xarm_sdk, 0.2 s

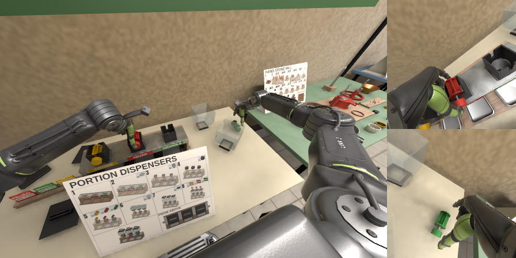R 580 -527 80, -8 2 -100, 98 -17 -8, 67, tips 15 -9 124, 15 102 125, 6 44 75, -10 40 66, -21 40 59. L 528 72 200, -6 0 -100, -100 0 6, 54, tips 16 0 124, 15 -94 125, 6 -45 63, -10 -42 56, -22 -42 51. Base. Head -21 45. Camera 99 -32 616, 66 -26 -71, -37 -93 0
right.set_servo_cartesian([579.7, -526.8, 80.1, -175.1, -0.4, 80.1])
right.set_gripper_position(592)
right.move_thumb(15.0, -9.0, 124.0)
right.move_index(14.6, 102.1, 124.9)
right.move_middle(6.2, 43.5, 74.7)
right.move_ring(-9.8, 40.3, 66.2)
right.move_little(-21.2, 39.6, 59.1)
left.set_servo_cartesian([528.1, 72.0, 200.3, 176.5, -0.1, -89.9])
left.set_gripper_position(480)
left.move_thumb(15.7, -0.3, 124.4)
left.move_index(14.9, -93.8, 125.4)
left.move_middle(6.1, -45.4, 63.0)
left.move_ring(-10.4, -42.4, 56.1)
left.move_little(-21.7, -41.6, 50.9)
base.move(0.0, 0.0, 0.0)
head.move(-21.5, 44.8)

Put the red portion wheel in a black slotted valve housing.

right.set_servo_cartesian([579.7, -526.9, 80.1, -175.1, -0.5, 80.1])
right.set_gripper_position(587)
right.move_thumb(15.0, -8.8, 124.1)
right.move_index(14.6, 102.1, 125.0)
right.move_middle(6.0, 44.4, 74.6)
right.move_little(-20.9, 39.6, 59.3)
left.set_servo_cartesian([527.9, 72.2, 195.3, 176.5, -0.2, -89.9])
left.set_gripper_position(345)
left.move_thumb(15.8, -11.8, 125.2)
left.move_index(15.8, -80.9, 126.3)
left.move_ring(-10.2, -42.2, 56.0)
left.move_little(-20.8, -40.8, 51.6)
base.move(0.0, 0.1, 0.0)
